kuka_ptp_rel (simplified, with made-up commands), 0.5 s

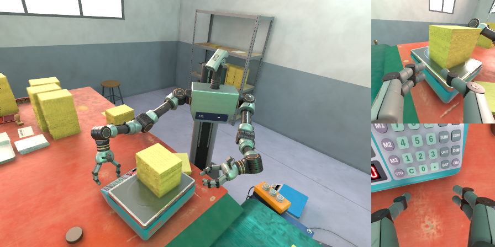R joints 57 40 48 41 -95 23, 647 -557 816, 36 17 -92, 66 -74 12, 84, tips 0 -54 146, 12 47 147, -12 47 147. L joints 65 -11 42 65 -74 23, 733 -88 958, 23 -94 -24, -97 -24 1, 30, tips 0 24 145, 12 -23 146, -12 -23 146. Torso joints 508. Camera 1373 -212 1591, -87 2 -50, -2 100 9

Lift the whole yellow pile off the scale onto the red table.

R: PTP_REL {A1 -9.78, A2 11.28, A3 12.01, A4 27.90, A5 -0.22, A6 5.73}
R: GRIP(126.1)
R: SET_thumb({thumb_x 0.0, thumb_y -22.5, thumb_z -5.4})
R: SET_index({index_x 0.0, index_y 27.2, index_z -6.2})
R: SET_middle({middle_x 0.0, middle_y 26.9, middle_z -6.5})
L: PTP_REL {A1 -0.41, A2 -0.52, A3 -0.02, A4 -0.05, A5 0.62, A6 -0.59}
L: GRIP(31.3)
L: SET_thumb({thumb_x 0.0, thumb_y 3.2, thumb_z 0.7})
L: SET_index({index_x 0.0, index_y -2.2, index_z 0.4})
L: SET_middle({middle_x 0.0, middle_y -2.1, middle_z 0.4})
